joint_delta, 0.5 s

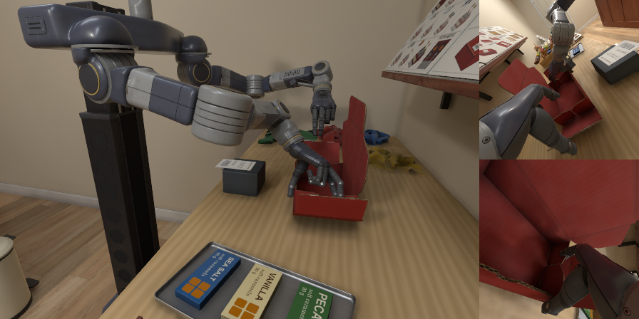R joints 12 79 -100 87 35 -95 77, 531 -73 56, 3 -40 -92, 99 -8 6, 96, tips 15 -11 122, 24 108 123, 6 107 125, -9 40 66, -22 39 59. L joints 52 78 -73 70 116 -84 -70, 524 214 160, 2 -17 -98, -8 98 -18, 96, tips 15 12 123, 23 -101 126, 6 -102 125, -10 -40 66, -22 -40 59. Torso joints 531. Base. Camera 525 -714 378, -27 90 -34, 96 28 -1

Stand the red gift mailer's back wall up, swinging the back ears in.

R496496499489512507487490t502503500i489504497m515488502l500500500 L498501500497500499499499t500501501i501495498m501496500r500500500l500500500
